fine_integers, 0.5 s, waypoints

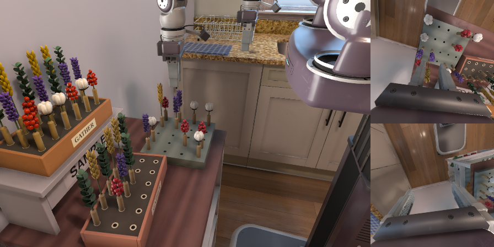R 285 -301 247, 0 0 -100, 0 100 0, 94. L 458 20 207, -1 1 -100, -19 98 1, 34. Base. Camera 196 694 511, 27 -80 -54, -95 -32 -1
28476,-30089,24728,1,-31395,-26,9400,45781,1957,20748,2926,-31201,-125,3379,0,0,0

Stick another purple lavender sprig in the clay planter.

28483,-30081,24728,2,-31408,-5,9400,45781,2139,14476,2929,-31201,-124,3379,-18,21,1
